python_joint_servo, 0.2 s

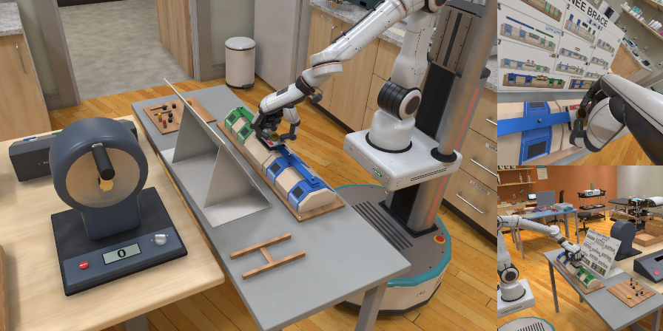R joints -8 -9 126 -50 46 56, 549 -1 90, 1 2 -100, 83 -56 0, 17, tips 23 40 154, 24 94 156, 9 62 105, -14 57 93, -30 56 84. Torso joints 321. Base. Camera 1107 1013 825, -34 -73 -59, -91 41 2
arm.servo_j([-0.139, -0.151, 2.202, -0.869, 0.798, 0.970])
arm.gripper.move(0.017)
arm.move_thumb(0.023, 0.040, 0.154)
arm.move_index(0.024, 0.094, 0.156)
arm.move_middle(0.009, 0.062, 0.105)
arm.move_ring(-0.014, 0.057, 0.093)
arm.move_little(-0.030, 0.056, 0.084)
torso.move(0.321)
base.move(0.000, 0.000, 0.000)

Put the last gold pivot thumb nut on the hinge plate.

arm.servo_j([-0.138, -0.151, 2.199, -0.867, 0.800, 0.965])
arm.move_thumb(0.024, 0.039, 0.154)
arm.move_ring(-0.014, 0.057, 0.094)
